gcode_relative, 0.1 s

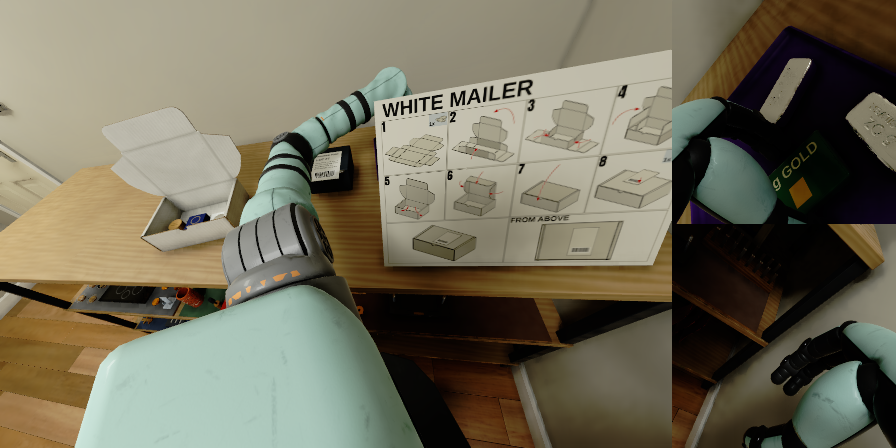R 349 -209 807, -5 0 -100, 71 71 -3, 37, tips 13 14 105, 18 64 106, 4 64 105. L 512 535 866, 0 0 -100, -88 47 0, 59, tips 13 -4 105, 18 -75 105, 3 -76 105. Base. Head 69 46. Camera 138 76 1275, 8 65 -76, 91 -36 -21

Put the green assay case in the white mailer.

T2 G91 G1 X0.0 Y0.0 Z0.0 A0.0 B0.0 C0.0 S60.7
T2 M100 (thumb) -0.1 -2.3 0.0
T2 M100 (index) 0.0 2.5 0.2
T2 M100 (middle) 0.0 2.7 0.0
